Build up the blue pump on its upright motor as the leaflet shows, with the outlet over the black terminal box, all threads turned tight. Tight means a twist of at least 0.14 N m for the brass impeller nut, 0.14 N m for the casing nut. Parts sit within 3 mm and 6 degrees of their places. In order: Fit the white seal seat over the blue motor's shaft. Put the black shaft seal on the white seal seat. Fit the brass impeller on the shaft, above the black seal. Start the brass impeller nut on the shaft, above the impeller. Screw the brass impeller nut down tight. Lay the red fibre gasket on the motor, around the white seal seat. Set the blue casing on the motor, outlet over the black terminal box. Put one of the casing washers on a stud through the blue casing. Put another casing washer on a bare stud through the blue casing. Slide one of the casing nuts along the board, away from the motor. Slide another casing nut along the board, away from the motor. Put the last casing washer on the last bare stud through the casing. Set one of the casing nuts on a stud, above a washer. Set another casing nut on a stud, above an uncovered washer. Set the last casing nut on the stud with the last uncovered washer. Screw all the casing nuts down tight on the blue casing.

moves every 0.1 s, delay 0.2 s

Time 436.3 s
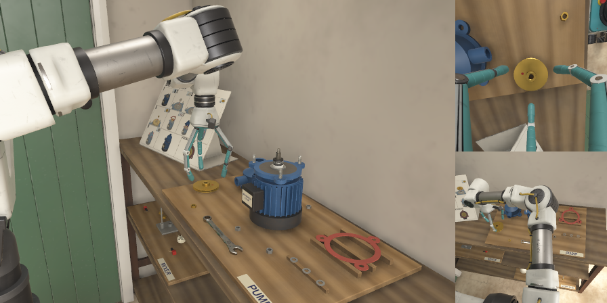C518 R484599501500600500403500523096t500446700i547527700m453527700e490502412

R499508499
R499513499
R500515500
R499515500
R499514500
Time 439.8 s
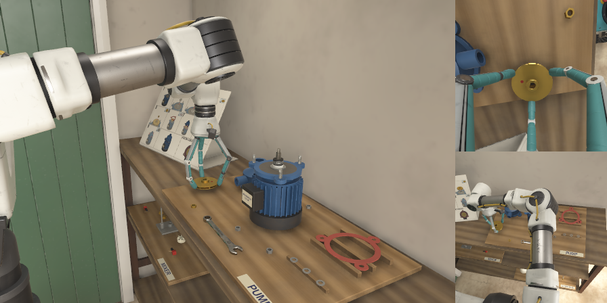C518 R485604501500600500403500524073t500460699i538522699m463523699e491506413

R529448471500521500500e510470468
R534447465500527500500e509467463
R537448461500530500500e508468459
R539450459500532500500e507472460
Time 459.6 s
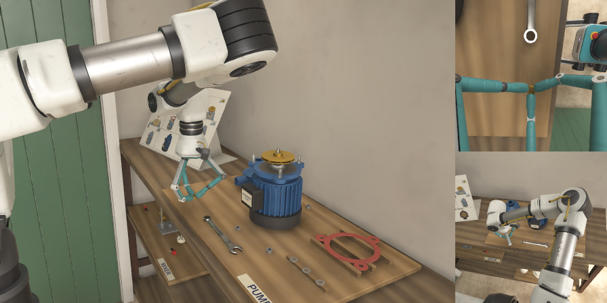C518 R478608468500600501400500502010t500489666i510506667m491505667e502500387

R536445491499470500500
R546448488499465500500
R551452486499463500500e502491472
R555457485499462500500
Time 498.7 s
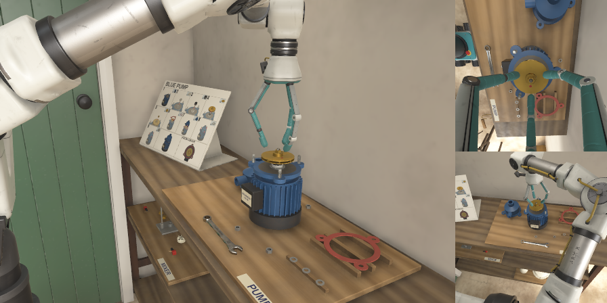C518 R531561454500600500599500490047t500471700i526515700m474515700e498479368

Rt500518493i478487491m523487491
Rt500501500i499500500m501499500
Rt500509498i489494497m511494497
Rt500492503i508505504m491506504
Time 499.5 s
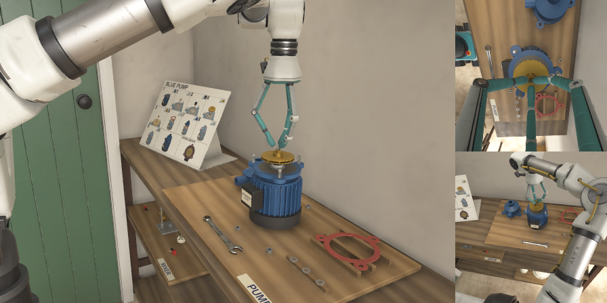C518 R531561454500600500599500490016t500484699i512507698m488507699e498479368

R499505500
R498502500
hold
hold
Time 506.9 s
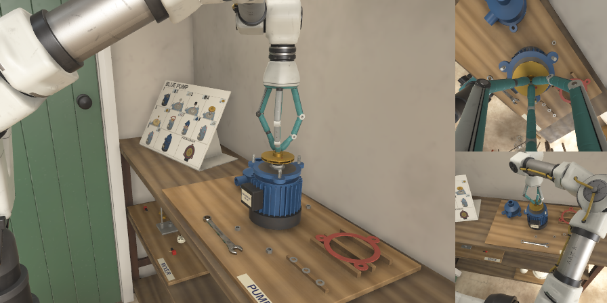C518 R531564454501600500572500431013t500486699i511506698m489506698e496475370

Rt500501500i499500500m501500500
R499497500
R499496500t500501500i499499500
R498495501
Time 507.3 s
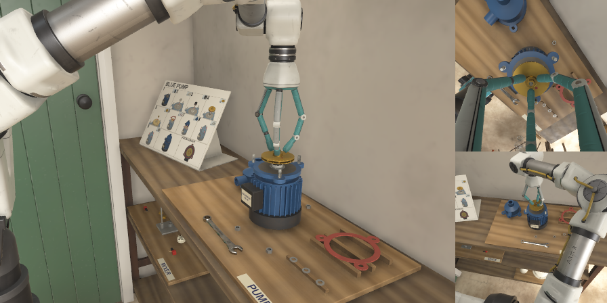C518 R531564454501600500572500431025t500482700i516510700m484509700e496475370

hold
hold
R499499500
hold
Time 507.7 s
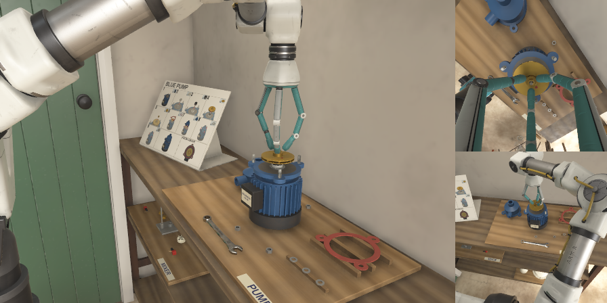C518 R531563454501600500572500431023t500482700i515509700m484509700e496474369

hold
hold
R498500500500500501500
hold
R499501500499499501500
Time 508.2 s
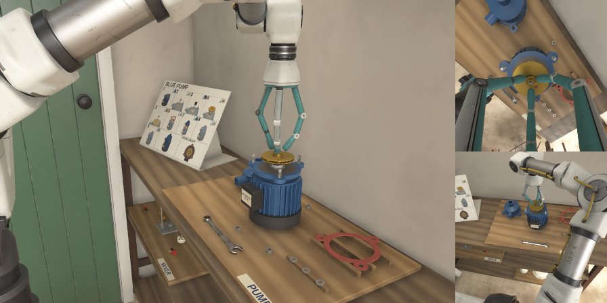C518 R531563454501600500572500431023t500482700i515509700m484509700e496475369

R499501500
hold
hold
Rt500503500i497498500m503498500
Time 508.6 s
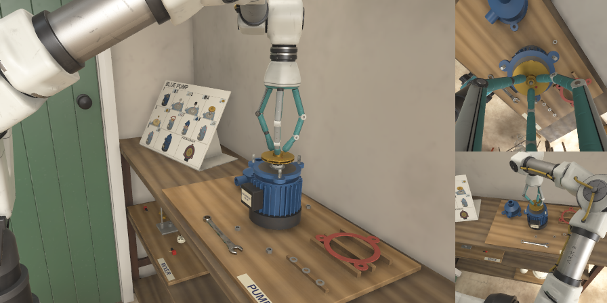C518 R531564454499600500573500431023t500482700i515509700m484509700e496475370

Rt500506500i495497500m505497500
Rt500506500i495497500m505497500
Rt500506500i495497500m505497500
Rt500502500i499499500m505497500
Rt500508497i490494496m509495496
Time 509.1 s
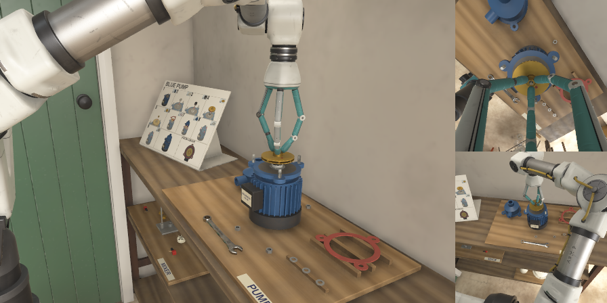C518 R531564454500600500573500431013t500488700i511506700m489506700e496475370

Rt500522490i473484486m527485486
Rt500529486i464479479m536479479
R498500500500501500500t500522490i471483485m528483485
R498501500500508500500t500521490i471483484m529483484
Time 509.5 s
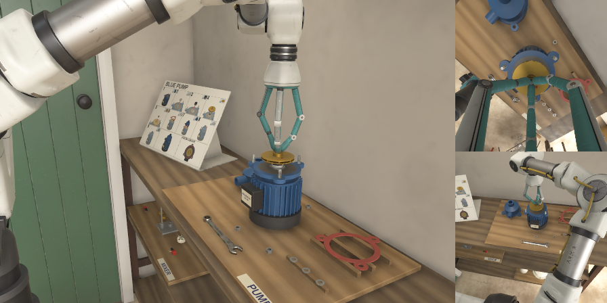C518 R531564454500600500573500431001t500494697i506503698m494504698e496475370

R498501500500515500500t500522490i469483483m530482483e498497502
R498501500500520500500t500524489i468482482m531482482
R498501501500522500500i466482481m532481481
R499501501500523500500t500526488i465481480m533480480
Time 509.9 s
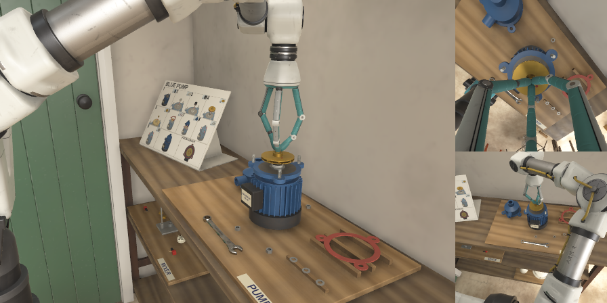C518 R531564453500600500565500424002t500494697i507503698m494504698e496474370

R499501500500522500500t500527487i463480479m534478479
R499501500500516500500t500528487i461480478m535477478
hold
Rt500519491i470486485m525482485
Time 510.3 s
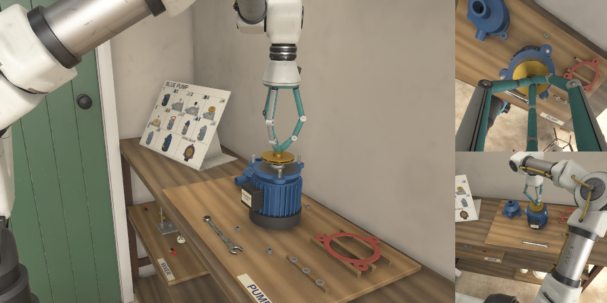C518 R531564453500600500542500409003t500494697i509502698m495506698e494472371

Rt500503498i490498496m505493496
Rt500491502i504506501m491501501
Rt500489502i507508501m489502501
R498501501t500487503i509509502m488503502
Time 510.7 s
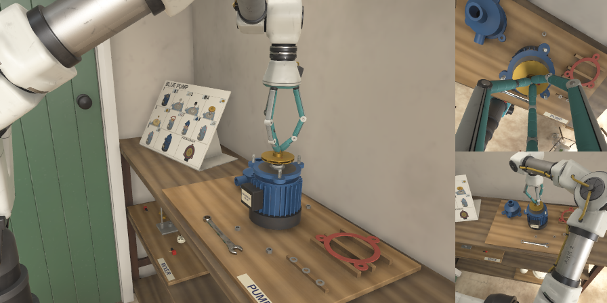C518 R531564453500600500539500408004t500493697i509501698m495506698e494472371

Ri505504501m495502501
Rt500500501i501500500m500501500
Rt500502500i499499500
R498496500m501500500
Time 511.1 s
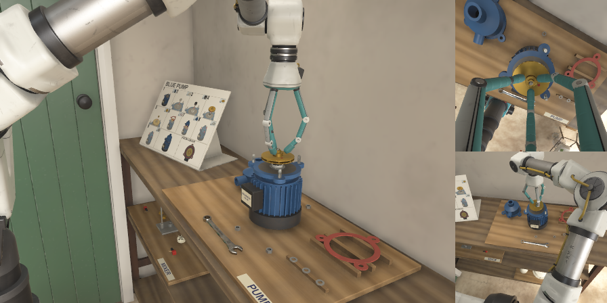C518 R531564454500600500538500408026t500480700i516510700m484509699e494472371

R498495500
Re499498502
hold
hold
hold
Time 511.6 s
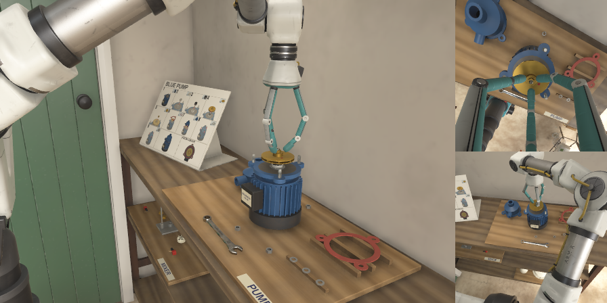C518 R531563453500600500538500408023t500482700i515509699m485509699e494472371

hold
R499500501500483500500
R499501501500468500500
R499502500500461500500
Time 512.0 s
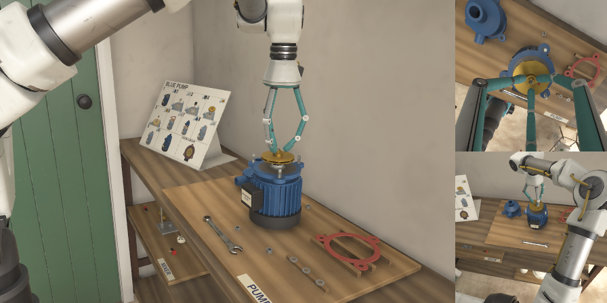C518 R531563453500600500539500408023t500482700i515509699m485509699e494471371

R499502500500465500500e507512497
R498500501500478500500
Rt500504500i498499500m502499500
Rt500506500i496497500m504498500
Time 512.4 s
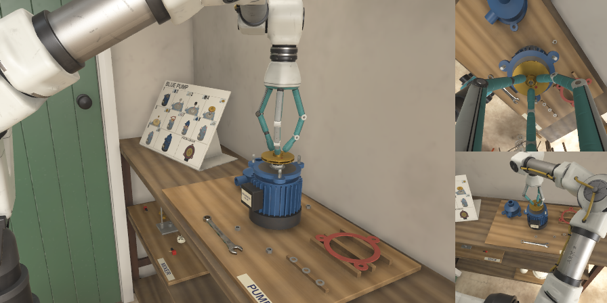C518 R531564453500600500575500434023t500482700i515509699m485509699e496475370

R499499500t500506500i496497500m504498500
Rt500506500i496497500m504498500
Rt500506500i496498500m504498500
Rt500501499i495498500m504498500
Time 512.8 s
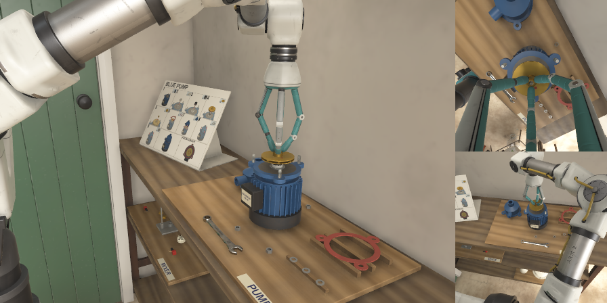C518 R531564454500600500578500437013t500488700i511506699m488507699e496476370

Rt500509497i491495497m508495497
Rt500524490i473485486m526485487
Rt500527489i470483484m529483485
R499500500500507500500t500524489i473484486m526485487
R499502500500515500500i474485486m526485486
R499501500499520500500t500522490i473484485m527484485
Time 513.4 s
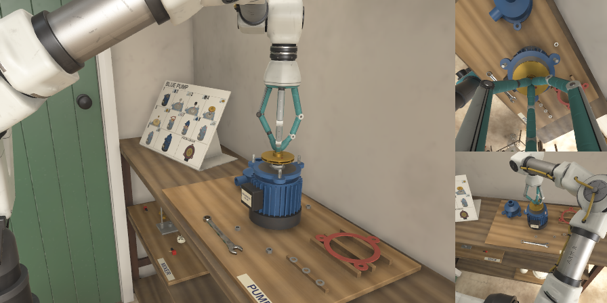C518 R531564454500600500578500437001t500495698i506504698m493504698e496475370

R499501500499522500500t500523490i471484485m528483485
R499501501499523500500t500524489i470483483m529482484e496495505
R499502500500522499500t500525488i468483482m530481483
R499502500500515499500t500526488i466482482m531480482
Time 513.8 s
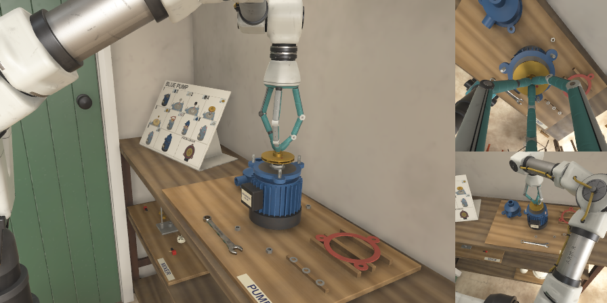C518 R531564454500600500563500422002t500494698i507503698m494505698e496474370

Ri466483481
Rt500518492i474488487m522484488
Rt500502498i492498496m504494497
Rt500490501i505506501m492501501
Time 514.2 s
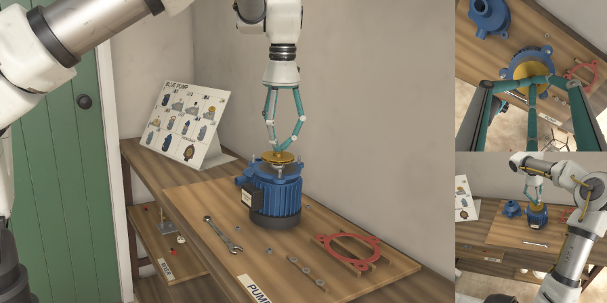C518 R531564454500600500547500412003t500494698i509502698m495506698e494472371

Rt500488502i507508502m490503502
Rt500487503i509509503m488504503
R498500501i504503501m495502501
Rt500499500i501500500m499500500
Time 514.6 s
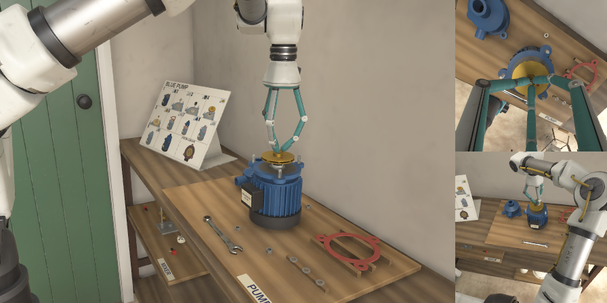C518 R531564453500600500546500411015t500486699i512507699m489507699e494472371

Rt500502500i499499500m501500500
R498496501m501500500
R498495501
hold
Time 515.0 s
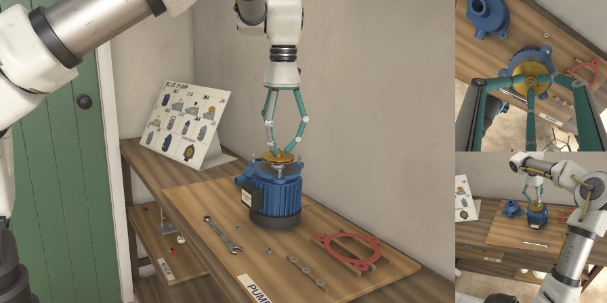C518 R531564453500600500546500411025t500481700i516510700m484509700e494472371

hold
hold
Rt500498500i502501500m499501500
R499499500500501501500t500493500i507504500m494504500
R499502500500503501500t500487500i511506500m489506500
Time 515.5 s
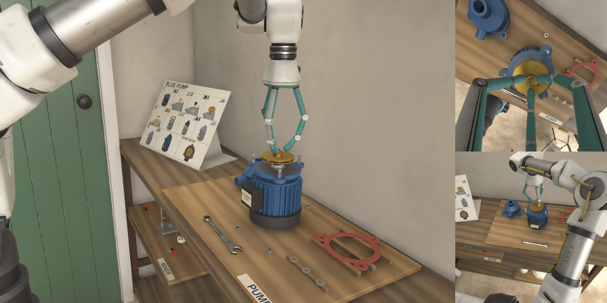C518 R531563454500600500546500411023t500482700i515509700m484509700e494472371

R499505500500505500500t500485500i514508500m486508500
R498507501500506500500t500484500i514508500m485508500
R498507501500506500500t500484499i515508499m485508499
R498507500500506500500t500484500i514508500m486508500
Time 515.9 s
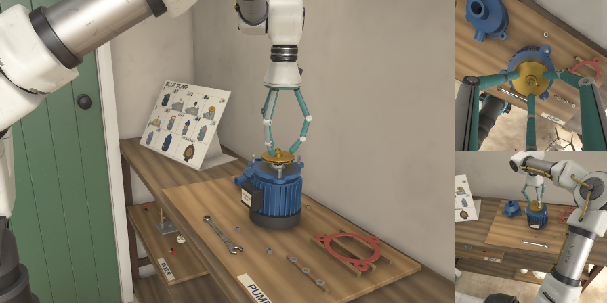C518 R531565454499600500543500410055t500466700i529517700m471517700e494473371

R499507500500506500500t500490500i509505500
R499505500500505500500
R499503501500504499500
hold
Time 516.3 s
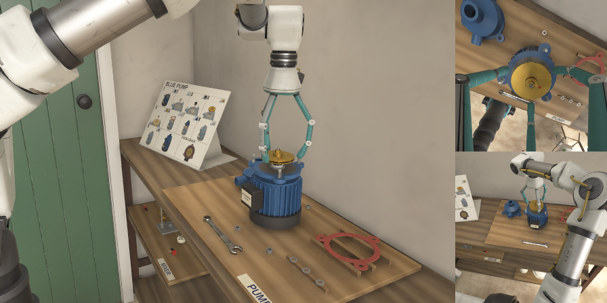C518 R531568454499600500536500407091t500448700i545526700m455526700e495473371

R498500500
R498499500500500500500
Rt500503500i498499500m502499500
Rt500505500i496498500m504498500
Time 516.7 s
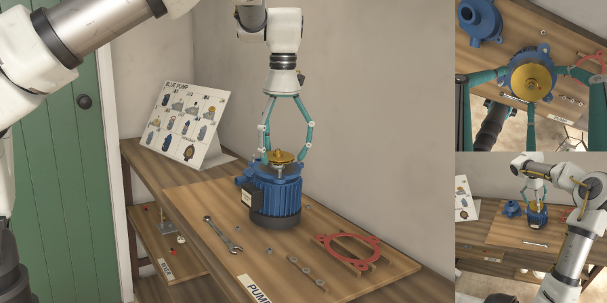C518 R531568454500600500533500406092t500448700i545526700m455526700e495473372

Rt500505500
Rt500505500i496498500m504498500
Rt500505500i496497500m504498500
Rt500505500i496497500m504497500
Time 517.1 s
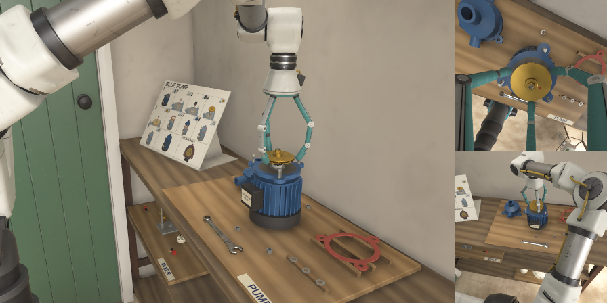C518 R531568454500600500533500406083t500453700i541524700m458524700e495473372

Rt500500499i496497500m504497500
Rt500505499i494497499m506497499
Rt500516497i481489496m519489496
Rt500527494i468482491m532482491
Rt500530493i464479489m536479489
R499498500500498500500t500529494
R499498500500495500500
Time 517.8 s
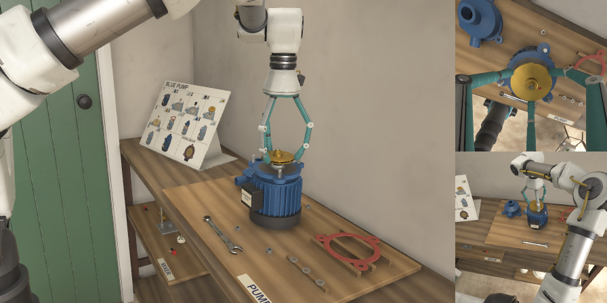C518 R531569454500600500533500406073t500457699i537522699m463522699e495473372

R499498500500493500500
R499498500500492500500i465477489
R499499500500493500500e501502501
R498498500500493500500i467475490m538482490
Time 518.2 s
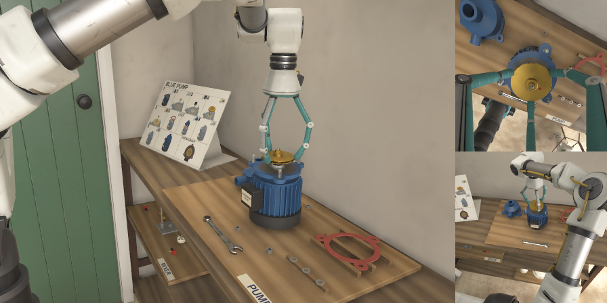C518 R531569454500600500538500407073t500458698i536523699m462521699e495474372

R498498500500492500500
R498499500500492500500i469473490m539484490
hold
Rt500521496i475480493m530488493
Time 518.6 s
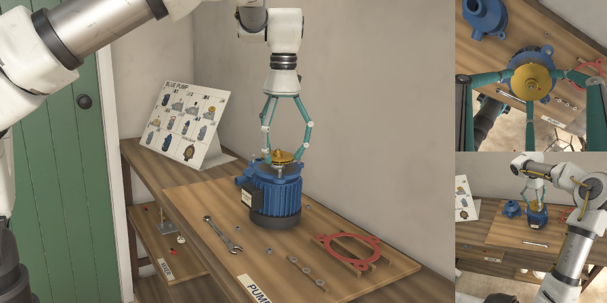C518 R531568454499600500545500411073t500458698i535524699m462519699e495474372

Rt500507499i491493499m510496499
Rt500499500i500501500m499500500
Rt500499500i500501500m498500500
Rt500499500i501501500m498501500
Rt500498500i501501500m498501500
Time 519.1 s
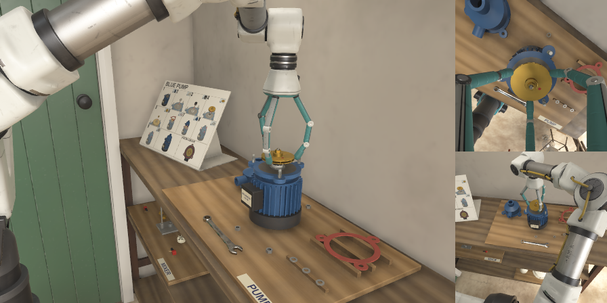C518 R531568454499600500549500413076t500456698i537525699m460520700e495474371

Rt500495500i505502500m496503500
Rt500494501i506501500m496504500
Ri505500500m497504500
R499498501
Rm500501500
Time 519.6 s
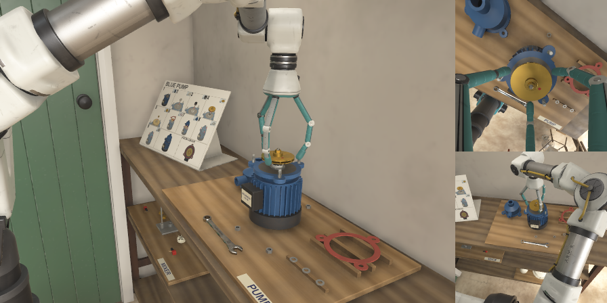C518 R531569453499600500550500413088t500449699i543527699m456524700e495474371

hold
Ri501500500
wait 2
R498499500500502499500i500499500m501500500
R498499500500505499500t500508499i490494499m510495499
R498499500500508500500t500502500i498499500m502499500
R499499500500508500500t500506500i493496500m507496500
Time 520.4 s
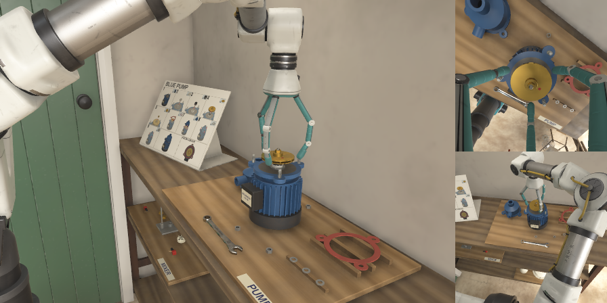C518 R531568454500600500548500412089t500449699i544525699m456525699e495474371

R499499501t500499501i502501501m498501501
R499499501500503500500m498501500
R498499501500501500500
Rt500503500i497498500m503499500
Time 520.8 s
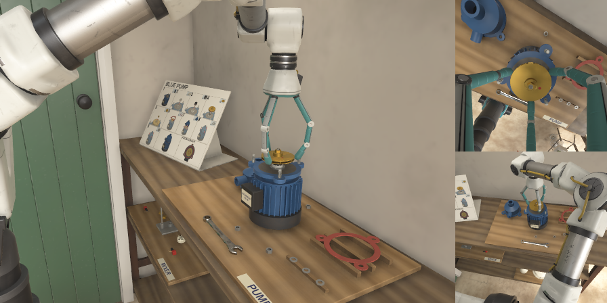C518 R531568454500600500541500409080t500453700i539523700m460523700e495474371

Rt500505500i496498500m504498500
Rt500505500i495498500m504498500
Rt500501500i499499500m501499500
Rt500511498i486491498m514492498
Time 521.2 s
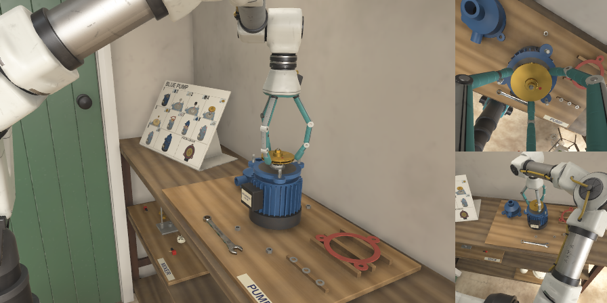C518 R531569454500600500540500409075t500456700i538522700m462522700e495474372

Rt500522495i472484493m528484493
Rt500530493i463479489m537478489
R498498500500497500500
R498498500500495500500t500528494
R498498500500493500500
R498498500500493500500i465478489m537479489
R498498499500493500500
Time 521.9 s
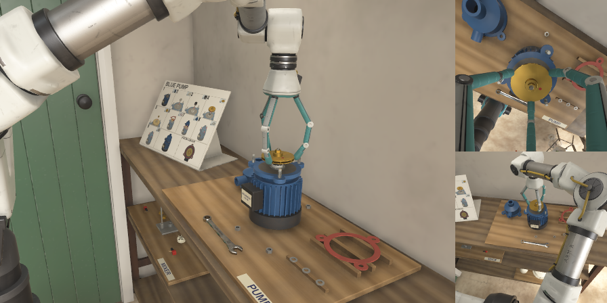C518 R531569454500600500544500410073t500458699i536522699m462522699e495474371

R498498500500493500500
R499498500500492500500i467475489m538482489
R499498500500493500500i467474489m539484490
R499498500500495500500
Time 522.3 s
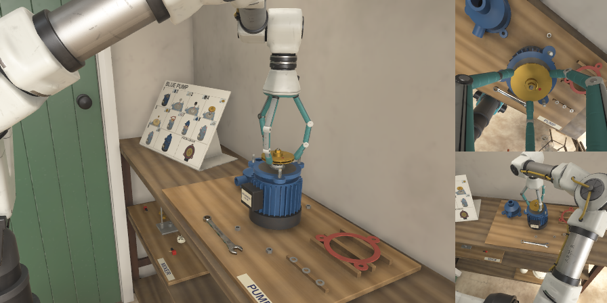C518 R531569454499600500551500414073t500458699i535524699m461519699e496475371

Rt500521496i475480493m530488493
Rt500507499i491493499m510496499
Rt500499500i500501500m499500500
Rt500499500i501501500m499500500
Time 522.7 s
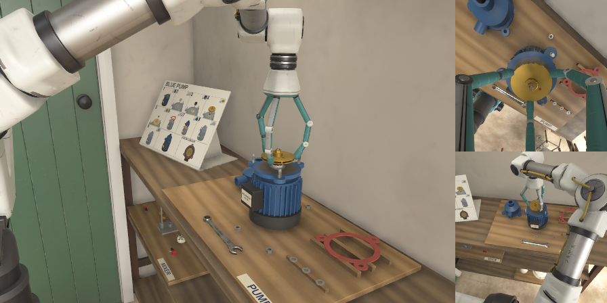C518 R531569454499600500555500417074t500457699i536524700m461520699e496475371

Rt500499500i501501500m499501500
Rt500499500i502501500m499501500
Rt500496500i504502500m496503500
Rt500495500i505501500m497503500
Rt500497500i504499500m499503500
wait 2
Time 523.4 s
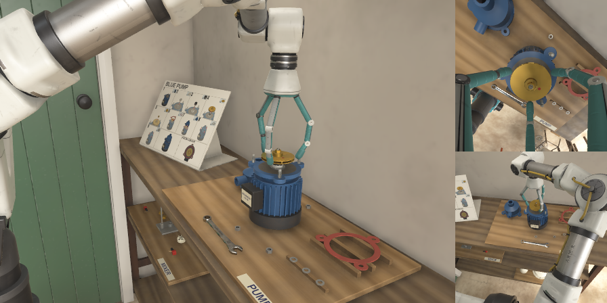C518 R531568454499600500555500417085t500451699i541526700m456523699e496475371

R498496500
R498492500
R498490501e498497501
R498489501e497496501
R498490501
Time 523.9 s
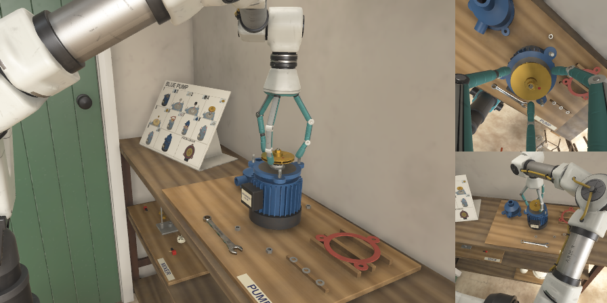C518 R531568453499600500556500417086t500450699i543525700m457524699e496475371

R499490500
R499493500
hold
hold
